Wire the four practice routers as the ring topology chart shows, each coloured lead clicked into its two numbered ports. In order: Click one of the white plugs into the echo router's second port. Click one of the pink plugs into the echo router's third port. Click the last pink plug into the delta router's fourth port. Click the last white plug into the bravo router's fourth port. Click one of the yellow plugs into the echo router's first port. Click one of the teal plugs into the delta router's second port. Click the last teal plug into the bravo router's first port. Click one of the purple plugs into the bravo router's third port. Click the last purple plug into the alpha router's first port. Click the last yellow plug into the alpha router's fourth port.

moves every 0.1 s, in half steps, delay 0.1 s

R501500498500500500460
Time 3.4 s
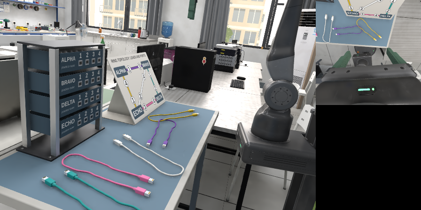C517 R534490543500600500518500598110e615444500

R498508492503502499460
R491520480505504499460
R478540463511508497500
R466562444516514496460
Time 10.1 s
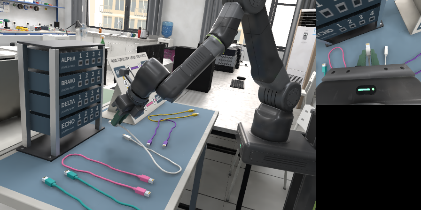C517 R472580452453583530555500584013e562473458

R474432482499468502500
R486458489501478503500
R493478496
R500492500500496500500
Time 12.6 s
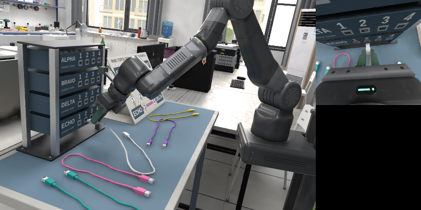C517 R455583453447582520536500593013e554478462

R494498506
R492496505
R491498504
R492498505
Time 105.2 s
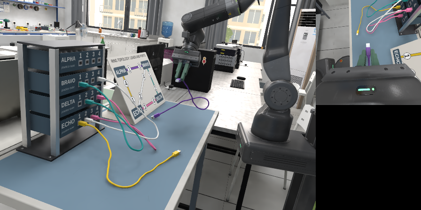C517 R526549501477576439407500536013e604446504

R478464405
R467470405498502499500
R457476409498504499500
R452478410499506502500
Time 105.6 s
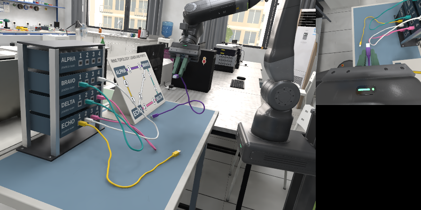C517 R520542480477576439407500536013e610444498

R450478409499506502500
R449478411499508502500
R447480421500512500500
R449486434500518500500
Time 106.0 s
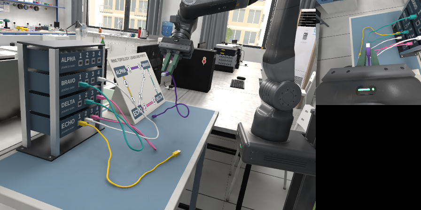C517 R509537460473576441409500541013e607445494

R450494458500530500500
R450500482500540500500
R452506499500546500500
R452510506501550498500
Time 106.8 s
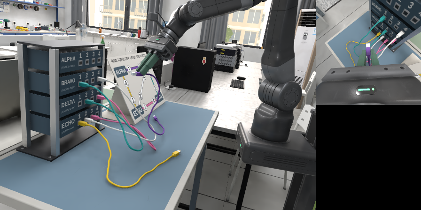C517 R488539454446578467449501586013e600447487

R456510511501552498500
R457510509501552498500
R457510509502552501500
R459508510502552501500
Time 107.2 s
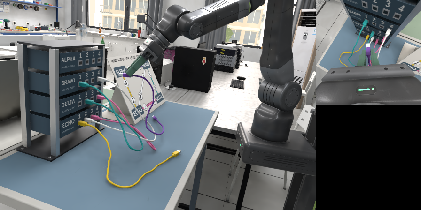C517 R478541455439579491485500599013e593449481

R459508510500550500500
R458510512500548500500
R457516514500542500500
R456522515500532500500
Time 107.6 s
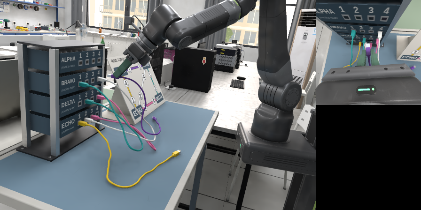C517 R469543457440579514522500598013e583454475

R456526518500520500500
R462526517
R476520513500502500500
R489510507
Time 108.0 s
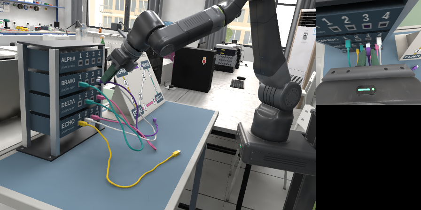C517 R460549460442579521534499594013e572461471

R498504503
R502500501
hold
hold
hold
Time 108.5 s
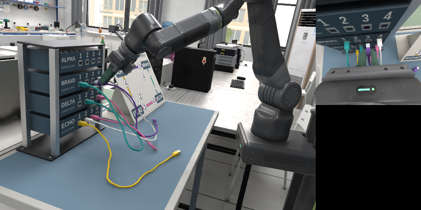C517 R459551461442579521534499594013e570462471

hold
R504496505
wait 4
R500496504
R496496507499502502500
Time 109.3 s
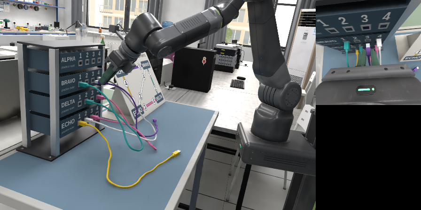C517 R459550461442579521534499594013e571462471

R493498508
R492498505
R492496505
R491496506
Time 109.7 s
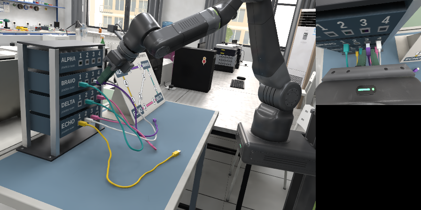C517 R457550462442579521535500594013e569463471

R491498506
R492498505
R490500505
R489500507
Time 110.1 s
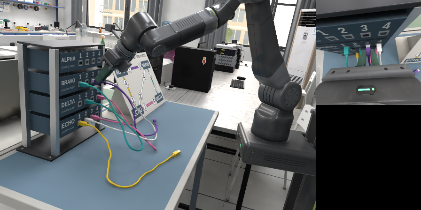C517 R455550463442579521535500594013e568463471

R489500507
R486500508499500502500
R483500508
R483500508
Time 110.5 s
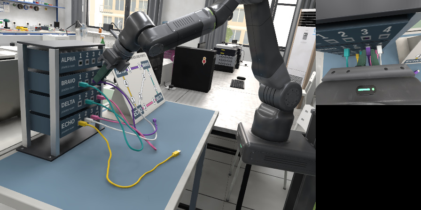C517 R453550463443579521535500594013e567464471

hold
R486500508
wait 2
R495498504
R503498502
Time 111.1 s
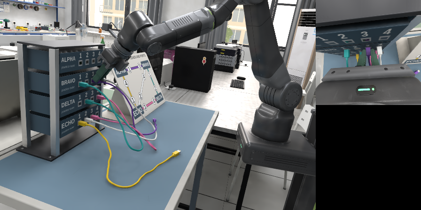C517 R453550463443580521535500594013e566465471

R506498501
hold
hold
R503498502500500500514
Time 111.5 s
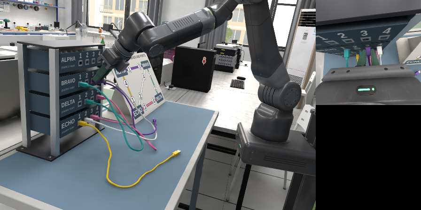C517 R453550463442579520534501594013e567464472

R503498502500500500510
hold
hold
hold
hold
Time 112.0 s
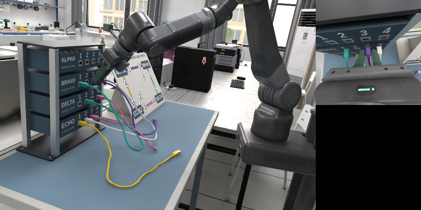C517 R453550463442579520534501594023e567464472

hold
hold
R502496501
R503492502
R515482498
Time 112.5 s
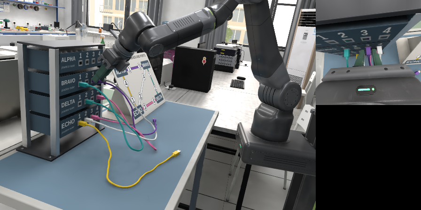C517 R453550463442579521534501594023e567464471

R530466493
R546454490500502500500
R560448494498506499500
R565460516497514498504
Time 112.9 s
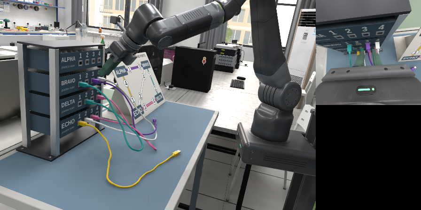C517 R460542461442579521535501594023e573460472

R567484548492524498500
R565514574488532497500
R564534588488538497500
R560550590490542494500
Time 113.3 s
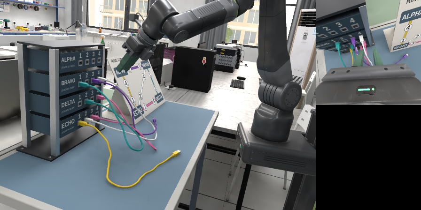C517 R474541472448581526552506585027e583454477

R557562588491544492500
R556568585492544493500
R555574583492544493500
R554578577492544493500
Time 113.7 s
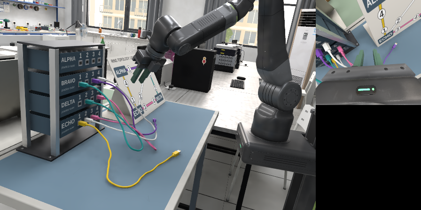C517 R487555491462585535577508563027e584453482

R552582576495546492500
R551584571498546492500
R548588567498544492500
R544590562500544493500
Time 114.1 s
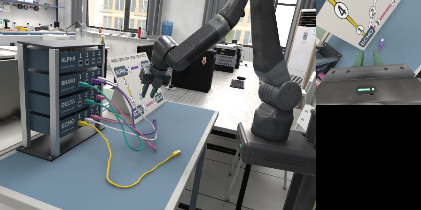C517 R497574507480589542594505533027e575457484

R544590559501542494500
R536576548501536494500
R527554533500526496500
R517530518501514498500
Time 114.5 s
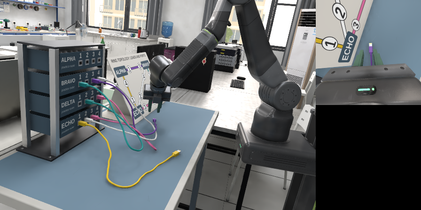C517 R505592518497589546600501505027e562465486

hold
R503500502500502500500
hold
hold
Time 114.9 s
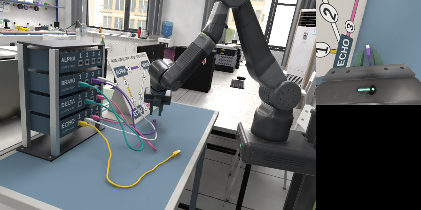C517 R507594520500589546600500500027e559467487

hold
R500498500
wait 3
R502508501497496501500
R502518501496494500500
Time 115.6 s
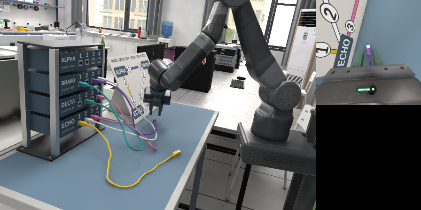C517 R507594520500589546600500500027e559467487

R502526501496494500500
R503530499496496500500
R503524499
R502514501
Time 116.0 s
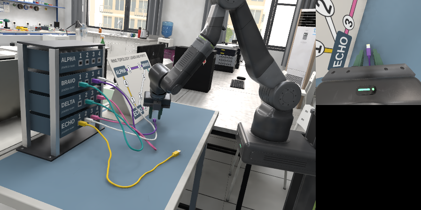C517 R506600520499590543600500504027e556469488

hold
hold
R503498499499500502473
hold
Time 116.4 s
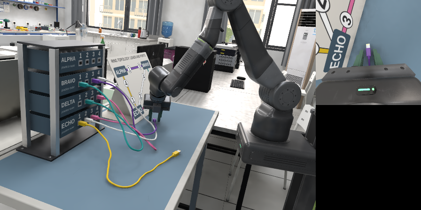C517 R506602520499590543600500504027e554471488

hold
hold
hold
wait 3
R500488500
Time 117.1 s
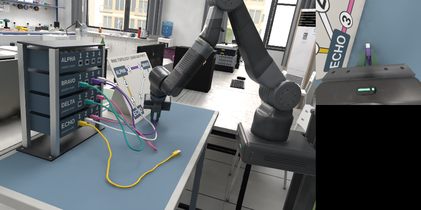C517 R507602520498591542600500504013e555470488

R500474500
R502454497502498501500
R501438491503496499500
R498422480507492500500
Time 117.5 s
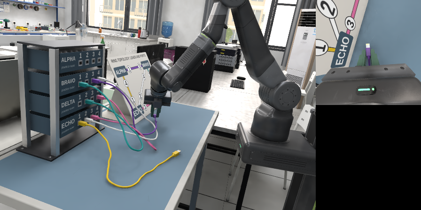C517 R506595519497590543600501505013e558467488

R494414468509488501500
R492412460511484502500
R490412454512482503500
R489412449513480501500
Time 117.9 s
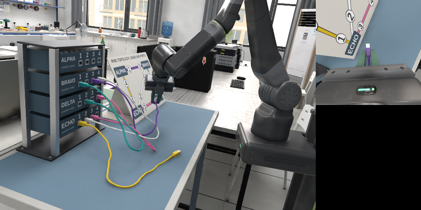C517 R505576512492587548599501515013e570459485

R487410448513478501500
R484414446511476502500
R477420442506474501500
R469426435504470500500
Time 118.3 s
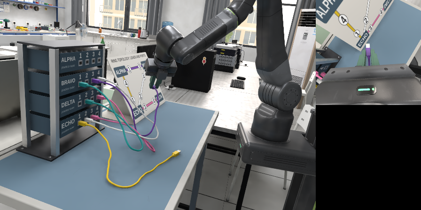C517 R501557500482583554595500532013e582454481

R464430432502468501500
R461430429500466500500
R459430428500466500500
R460432427499466502500
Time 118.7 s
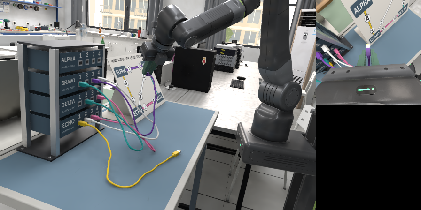C517 R493542484470582549584499554013e588452479

R460436427499466502500
R456446426500466500500
R447460426498466499500
R439478423497466501500
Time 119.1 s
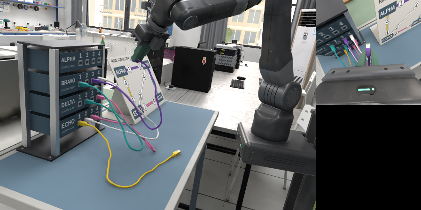C517 R483530468458582540568499574013e589452476

R434490420499466502500
R431500421499466502500
R431504425499466502500
R432508442497472501500
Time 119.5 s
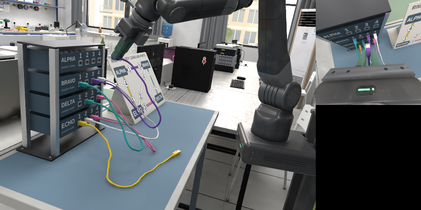C517 R468528451450582527547499588013e581457469

R436514463497480501500
R447522487499488502500
R460524501
R476518509
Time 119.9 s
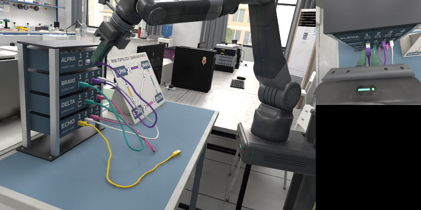C517 R455532444447582520535500594013e571464464

R489510507
R498502503
hold
hold
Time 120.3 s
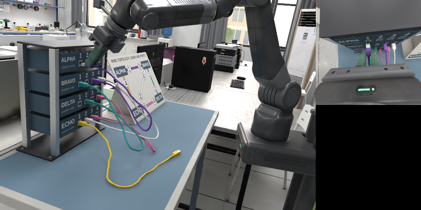C517 R452534444446582520535500594013e567466464

hold
hold
R504498505
hold
R503496502
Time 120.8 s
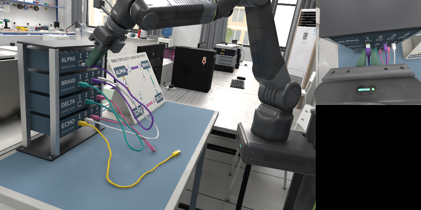C517 R452535445446582520535500594013e567466464

hold
hold
hold
hold
R500498504501498498500
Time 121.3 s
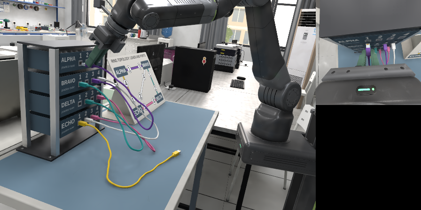C517 R452534445446582520535500594013e568466464

R499496506
R496496507499500497500
R497496505
R494498506500500500500
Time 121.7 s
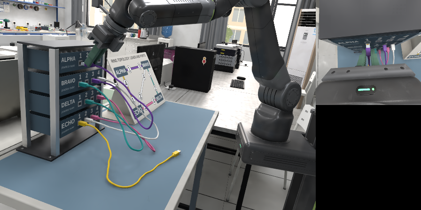C517 R451534445448583520534499594013e567467464

R492498505
R491498506
R491498506
R491500506
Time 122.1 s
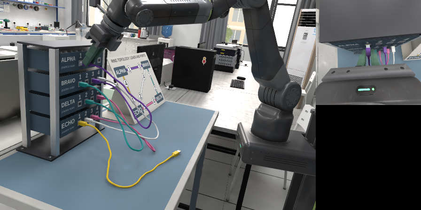C517 R449534446447583520534499594013e565468464

R489500507
R489500507
R486500508
R483500508
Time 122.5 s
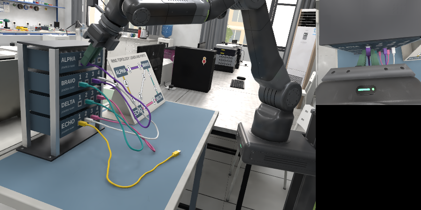C517 R448534446448583520534499594013e564469464

R482500510
R486500508
hold
hold
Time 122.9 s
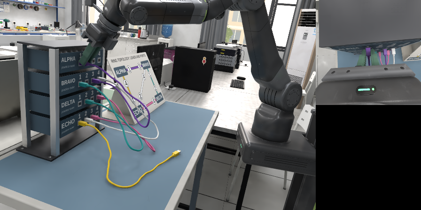C517 R447534447449584520534499594013e562470464

R495500504
R504498500
hold
hold
R503498502
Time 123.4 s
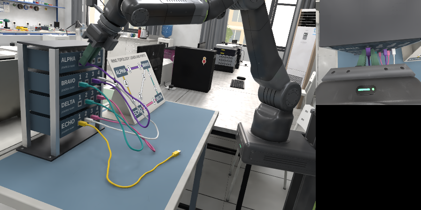C517 R447534447447583520534499594013e563469464

hold
R503498502500500500514
R503498502500500500510
hold
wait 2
